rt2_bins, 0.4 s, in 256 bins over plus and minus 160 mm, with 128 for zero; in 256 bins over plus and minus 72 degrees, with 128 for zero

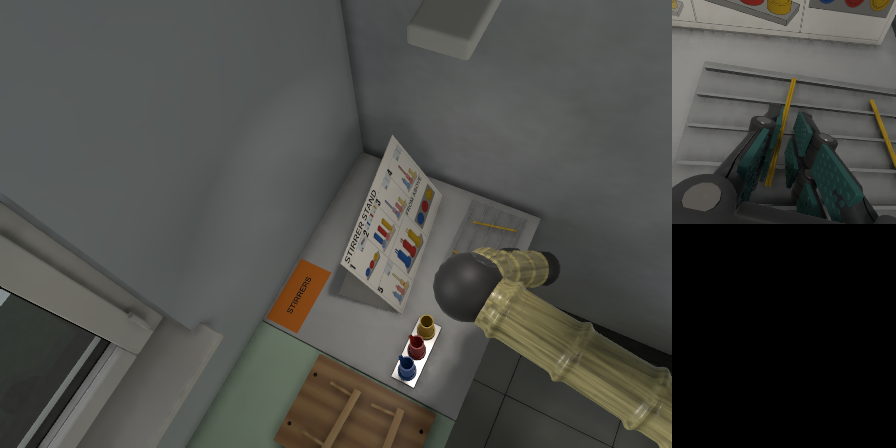R 625 -580 37, 64 -11 -76, -17 -99 0, 14. Base. Camera 528 32 1467, 33 -34 -88, -86 -49 -13

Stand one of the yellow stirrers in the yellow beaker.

0 128 128 129 128 128 128 255 128 128 128
